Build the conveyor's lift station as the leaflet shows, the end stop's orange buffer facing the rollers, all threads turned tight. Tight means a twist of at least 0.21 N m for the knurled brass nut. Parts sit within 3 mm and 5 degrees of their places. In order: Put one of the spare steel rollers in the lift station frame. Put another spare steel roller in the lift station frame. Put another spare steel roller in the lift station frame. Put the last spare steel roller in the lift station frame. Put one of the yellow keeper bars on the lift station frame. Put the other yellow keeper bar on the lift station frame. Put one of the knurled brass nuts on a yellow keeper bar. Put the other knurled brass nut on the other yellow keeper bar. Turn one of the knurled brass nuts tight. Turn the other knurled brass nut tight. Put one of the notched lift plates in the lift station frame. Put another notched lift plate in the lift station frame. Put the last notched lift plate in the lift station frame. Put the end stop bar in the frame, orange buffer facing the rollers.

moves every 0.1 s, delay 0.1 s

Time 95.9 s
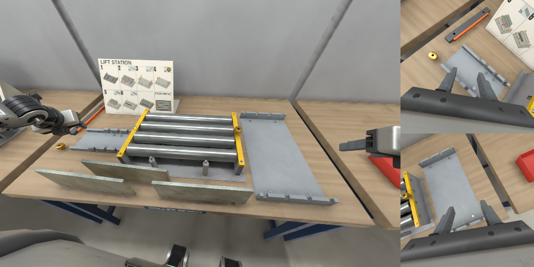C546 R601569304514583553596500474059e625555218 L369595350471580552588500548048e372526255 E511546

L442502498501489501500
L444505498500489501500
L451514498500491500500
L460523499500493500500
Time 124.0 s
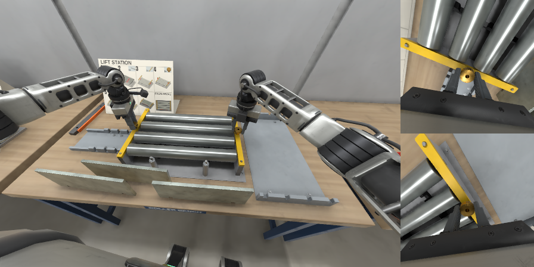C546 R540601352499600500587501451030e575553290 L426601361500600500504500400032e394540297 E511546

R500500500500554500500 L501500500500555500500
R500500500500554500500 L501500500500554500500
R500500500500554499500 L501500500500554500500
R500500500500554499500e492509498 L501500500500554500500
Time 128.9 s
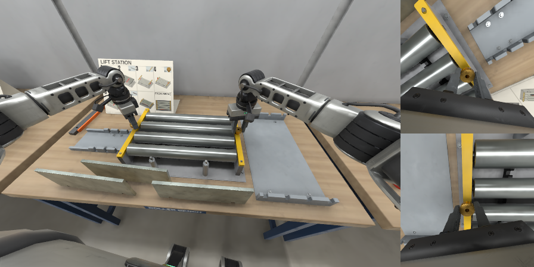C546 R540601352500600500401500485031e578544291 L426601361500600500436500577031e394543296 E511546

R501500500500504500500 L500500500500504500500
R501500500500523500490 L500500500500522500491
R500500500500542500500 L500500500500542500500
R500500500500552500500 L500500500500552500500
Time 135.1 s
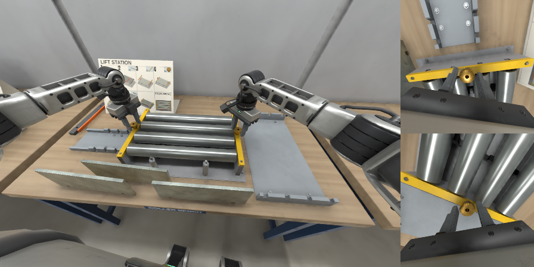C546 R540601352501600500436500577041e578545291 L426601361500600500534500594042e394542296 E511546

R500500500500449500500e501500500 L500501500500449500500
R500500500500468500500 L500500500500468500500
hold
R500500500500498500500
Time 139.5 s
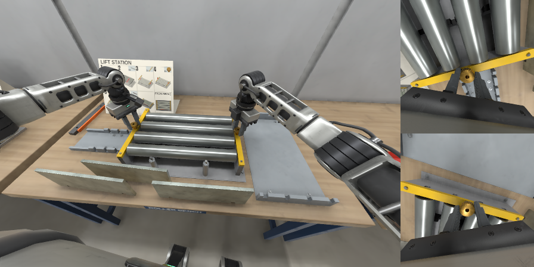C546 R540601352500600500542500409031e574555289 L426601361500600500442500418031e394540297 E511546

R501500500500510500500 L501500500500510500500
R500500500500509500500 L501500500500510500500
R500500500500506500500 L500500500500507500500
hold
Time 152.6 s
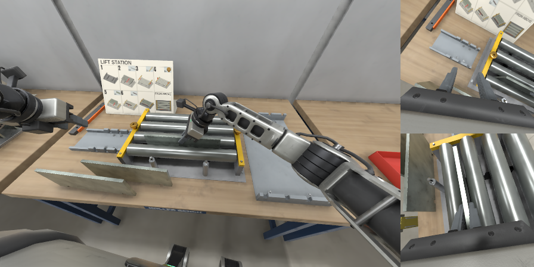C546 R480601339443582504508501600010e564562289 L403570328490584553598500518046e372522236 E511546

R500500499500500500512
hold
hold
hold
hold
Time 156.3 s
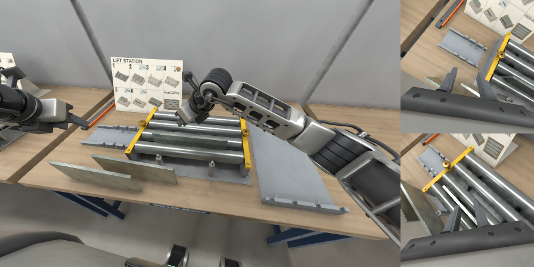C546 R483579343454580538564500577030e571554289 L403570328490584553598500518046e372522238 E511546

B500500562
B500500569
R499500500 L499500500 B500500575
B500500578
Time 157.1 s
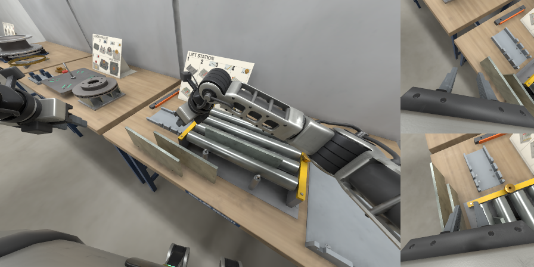C546 R483579343454580538564500577030e572554289 L402569328490584553598500519046e373522239 E511546

B500500567
B500500560
B500500552
R501500500 L501500500 B500500542
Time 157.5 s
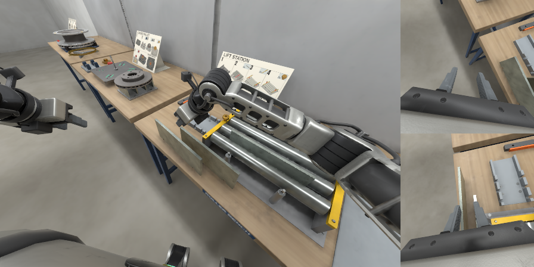C546 R483579343454580538564500577030e571554289 L403569328490584554598500519046e372522238 E511546

B500500531
B500500519
R501500500 L501500501 B500500508
hold
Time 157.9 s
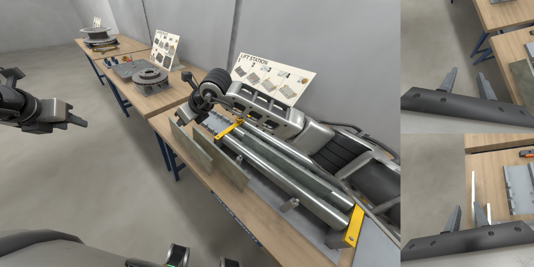C546 R483579343454580538564500577030e570554291 L403569328490584554598500519046e372522236 E511546

R501500500
hold
L500500500
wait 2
R501497501500503500500
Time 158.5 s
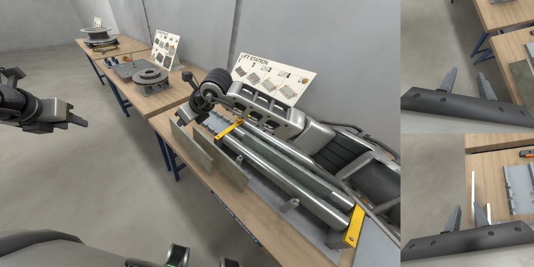C546 R483579343454580538564500577030e570554291 L403569328490584553598500519046e372522236 E511546

R502496501500506500500
R503505502500511501500
R505518503501514501500
R505524502501511500500
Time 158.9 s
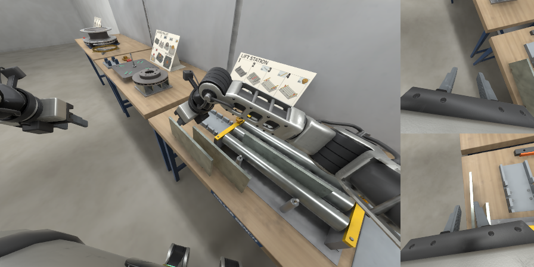C546 R484579344457580542571501571030e570555291 L403569328490584553598500519046e372522236 E511546

R503522501500507500500
R501513501
hold
hold
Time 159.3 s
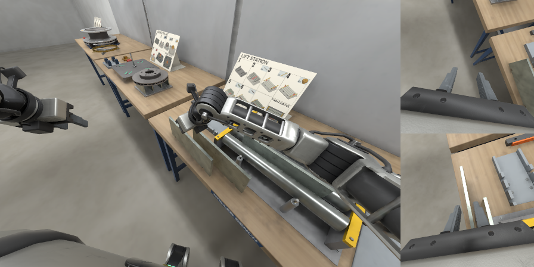C546 R486588345462580547578501562030e570559289 L403569328490584553598500519046e372522236 E511546

R500500499
R500502499
R500511500
R500521500
R501527500
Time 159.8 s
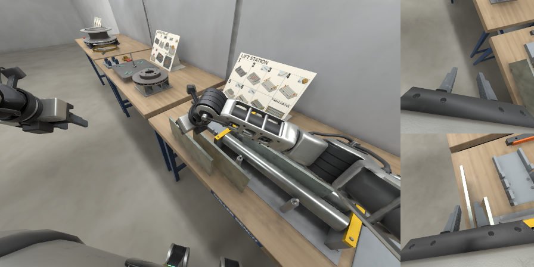C546 R485589345462580547578501562030e570560288 L403569328490584553598500519046e372522236 E511546

R500528500
R500523500
R500516500
R501508500
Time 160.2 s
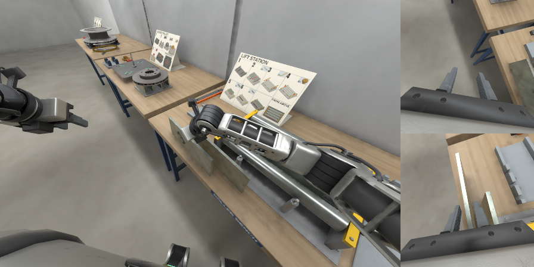C546 R485600344462580547578501562030e570565286 L403569328490584553598500519046e372522236 E511546

R500503500
hold
R499500500500500500470
hold
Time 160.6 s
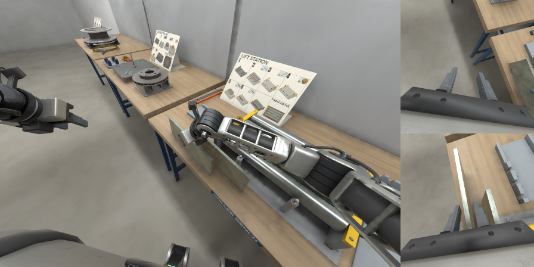C546 R486603345462580547578500562030e570566285 L403569328490584553598500519046e372522236 E511546

hold
hold
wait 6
R500488499
R500475499
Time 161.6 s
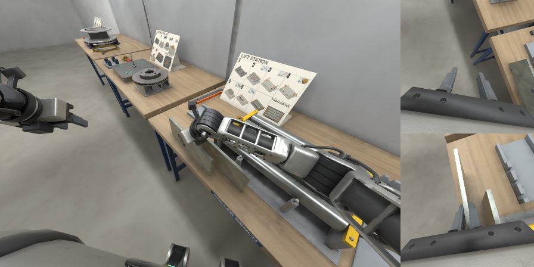C546 R486603344462580547578500562010e570566285 L403569328490584553598500519046e372522236 E511546

R499456501
R499443500
R499439500
R500440500
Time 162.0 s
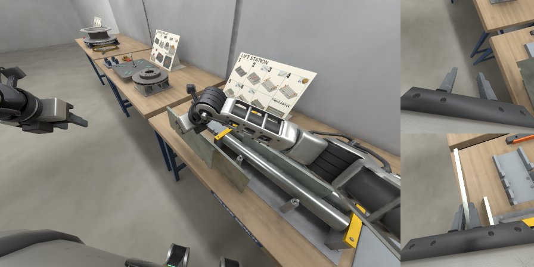C546 R486585344463581546578501562010e570559289 L403569328490584553598500519046e372522236 E511546

R504442501
R511446502
R528462503
R545481505501501501500
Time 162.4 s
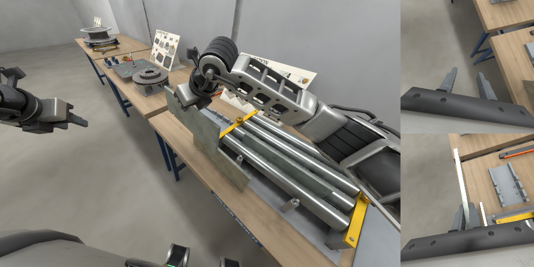C546 R489563345462580546578501563010e570547293 L403570328490584553598500519046e372522236 E511546

R555496507
R556502507
R556503506
R555503505
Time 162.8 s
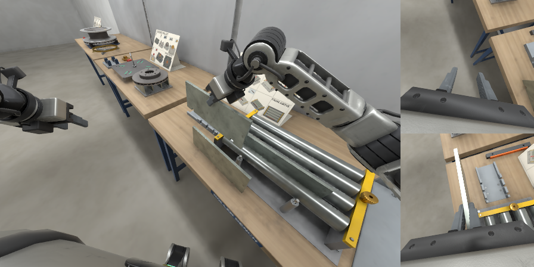C546 R511562347462580547578501562010e585547288 L403570328490584553598500519046e372522236 E511546

R555503505
R555504505500500500500
R555504504
R555504501
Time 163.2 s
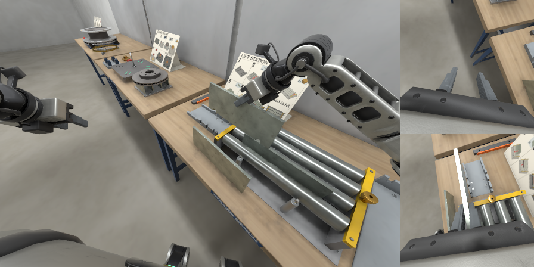C546 R535564350462580547578501563010e600549278 L403569328490584553598500519046e372522236 E511546

R555504498500500500500
R555504495
R555504492500499500500
R554505489
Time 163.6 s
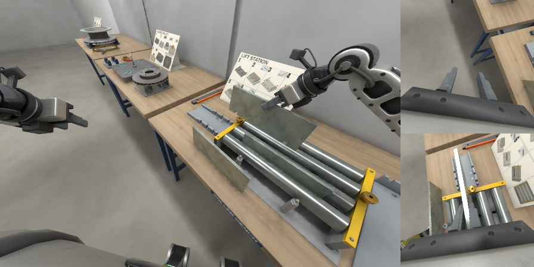C546 R558567349461580546578501563010e611550267 L403569328490584553598500519046e372522236 E511546

R553505488501499499500
R552506486
R551506485500499500500
R548506485
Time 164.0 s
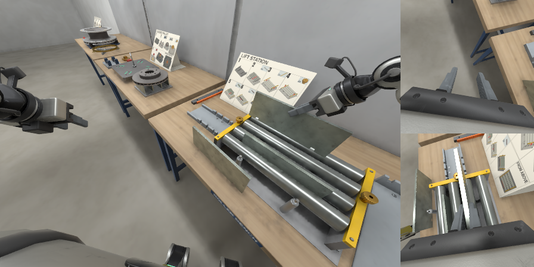C546 R581571344461580546576500565010e619549254 L403569328490584553598500519046e372522236 E511546

R535508489
R521511494500500500500
R508506498
R502500499
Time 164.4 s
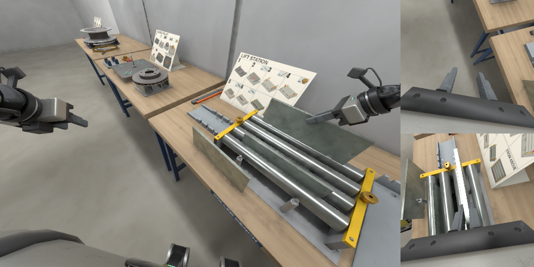C546 R595576340460580545576501566010e623549246 L403569328490584553598500519046e372522236 E511546

hold
hold
R500497499
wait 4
R500504499501500500500
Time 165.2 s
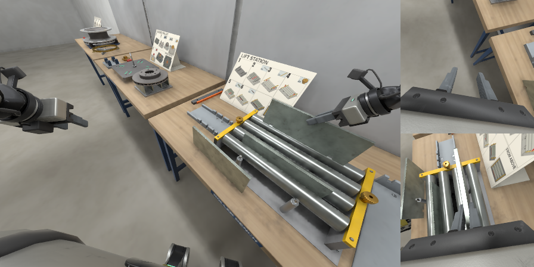C546 R595576340460580545576501565010e623549245 L403569328490584553598500519046e372522236 E511546

R500512500
R500519499
R500522500
R500524499
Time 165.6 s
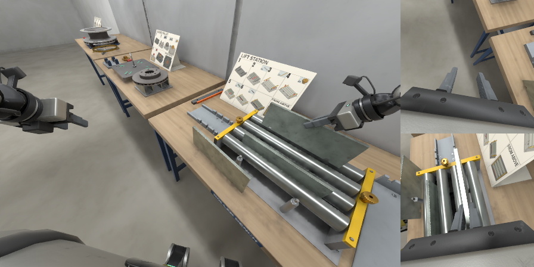C546 R595581340460580546576500565010e622551244 L403569328490584553598500519046e372522236 E511546

R500523499
R500519499
R500513499
R500509499
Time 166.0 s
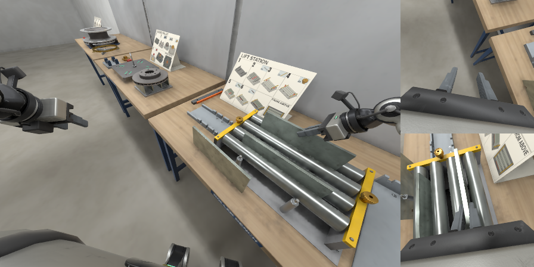C546 R594592340460580546576500565010e622554243 L403569328490584553598500519046e372522236 E511546

R500508499
R500507499
R500507499
R500507499
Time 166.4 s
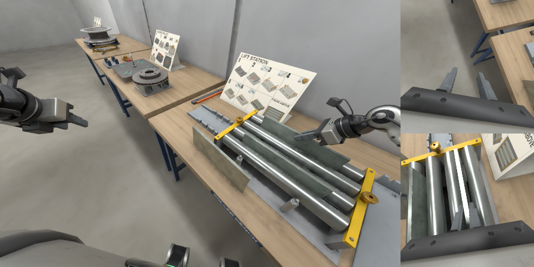C546 R595597340460580546576500565010e621556243 L403569328490584553598500519046e372522236 E511546

R500507499
R500503499
hold
hold
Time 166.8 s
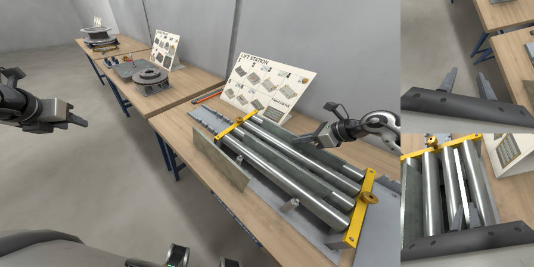C546 R595601340460580546576500565010e621557243 L403569328490584553598500519046e372522236 E511546

R499499500500500500512
hold
hold
hold
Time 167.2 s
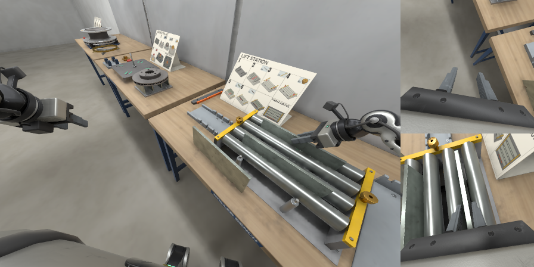C546 R594600341460579546576500565022e621557243 L403570328490584553598500519046e372522236 E511546

hold
hold
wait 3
R501501500
hold
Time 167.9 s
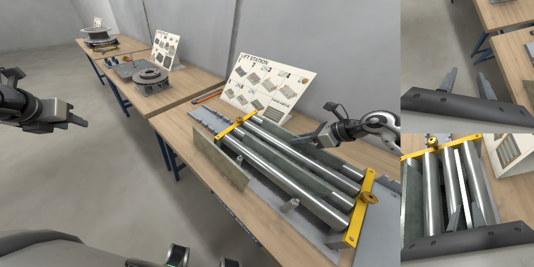C546 R595600340460580546576500565022e621557243 L403570328490584553598500519046e372522236 E511546

R500501500
hold
hold
hold
R500489500
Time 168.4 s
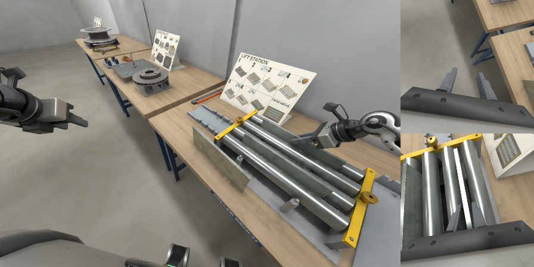C546 R595601340460580546576500565022e621557243 L403569328490584553598500519046e372522236 E511546

R498477500
R487468499
R474467496500500500508
R461478494500501499500
